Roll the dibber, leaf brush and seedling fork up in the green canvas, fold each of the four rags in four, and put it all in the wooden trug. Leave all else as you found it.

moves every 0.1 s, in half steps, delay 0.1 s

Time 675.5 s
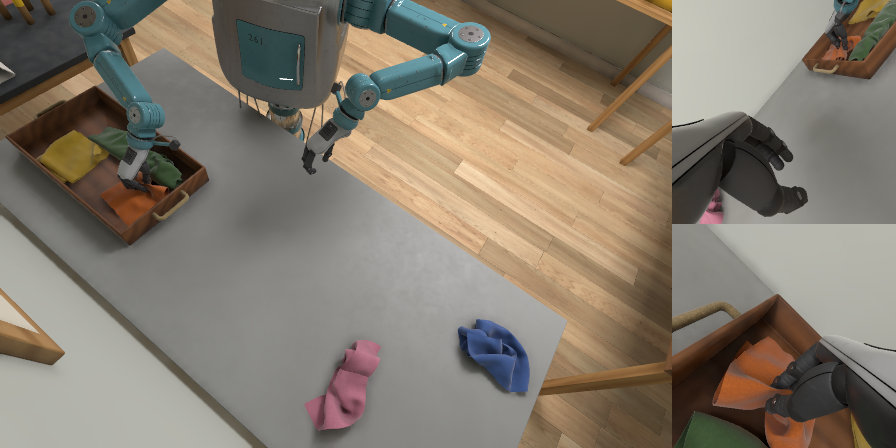C561 R386735399500600500442500419000t517538626i524551626m504549625e359667477 L511694401501600500574499568034t515477625i521428626m504429625e594632446

R493464493
R493466493
R495472492
R497482495
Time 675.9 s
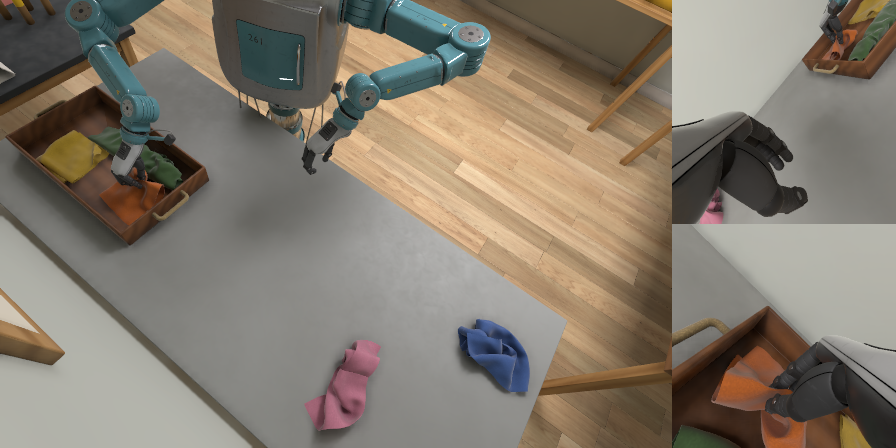C561 R385728397500600500442500419000t517538626i524551626m504549625e358664477 L511694401501600500574499568034t515477625i521428626m504429625e594632446

hold
hold
R500500500
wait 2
R498490497
R496480493e496486498
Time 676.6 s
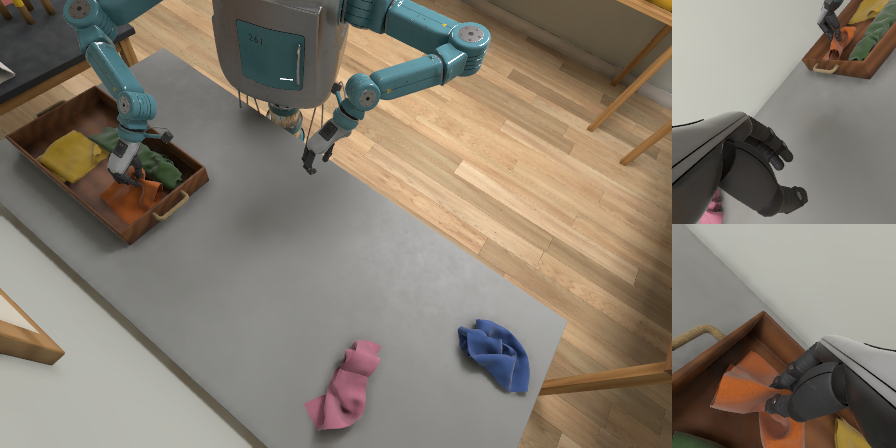C561 R384726397500600500442500419000t517538626i524551626m504549625e358663477 L511694401501600500574499568034t515477625i521428626m504429625e594632446

R494470490e497480495
R494466487
R494462487500498500500
R494458487500496500500
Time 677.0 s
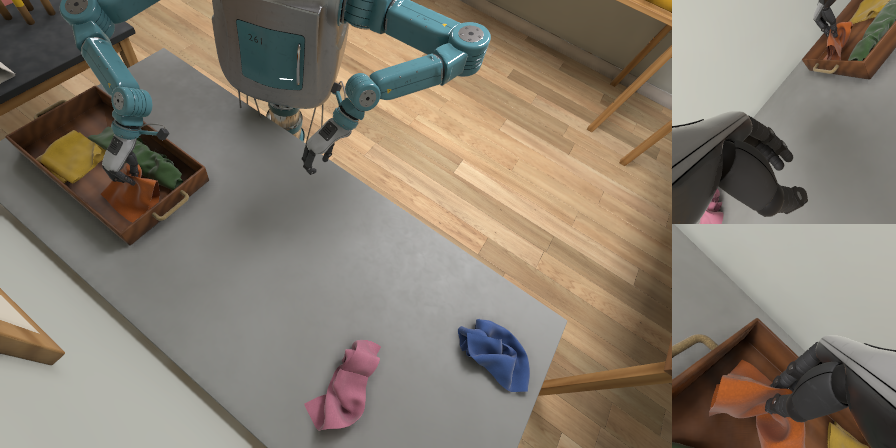C561 R383720395500600500442500419000t517538626i524551626m504549625e357660476 L511694401501600500574499568034t515477625i521428626m504429625e594632447

R494454487500490500500
R496454486500484500500
R497460488500482500500
R498466489498486501500
